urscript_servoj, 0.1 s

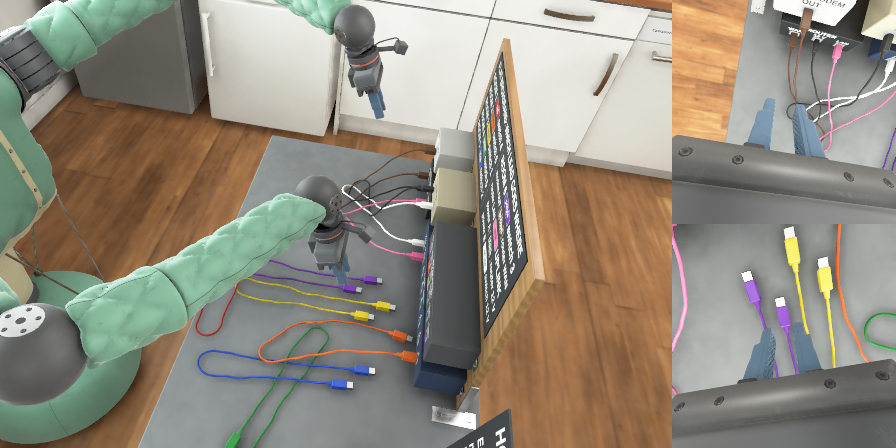R joints 99 22 -102 88 -99 73 -115, 899 30 58, 31 2 -95, 6 -100 0, 22. L joints 118 56 -112 95 90 -72 42, 887 415 213, 39 2 -92, 6 -100 0, 22. Torso joints 452. Camera 968 -636 902, -10 68 -72, 97 23 8
servoj([1.7216, 0.3806, -1.7782, 1.5397, -1.7215, 1.2735, -2.0047]) # right
rq_move(204) # right
servoj([2.0596, 0.9783, -1.9615, 1.6589, 1.5668, -1.2533, 0.7297]) # left
rq_move(204) # left
set_torso([0.452])

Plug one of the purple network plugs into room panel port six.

servoj([1.7119, 0.3769, -1.7818, 1.5306, -1.7287, 1.2653, -2.0073]) # right
